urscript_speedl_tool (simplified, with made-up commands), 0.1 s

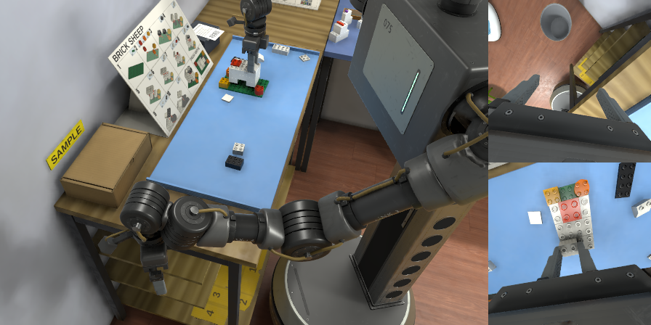R 55 813 1170, 0 100 0, 30 0 95, 30. L -157 815 430, 0 100 0, -18 0 98, 110. Base. Camera 927, 2 75 67, 100 -3 0

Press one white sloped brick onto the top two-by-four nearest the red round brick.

right: speedl(in_tool([0.000, -0.007, 0.042, 0.00, 0.00, 0.00]), a=5)
right: rq_move(254)
left: speedl(in_tool([0.000, 0.000, 0.000, 0.00, 0.00, 0.00]), a=5)
left: rq_move(0)
set_base([0.000, 0.000, 0.00])
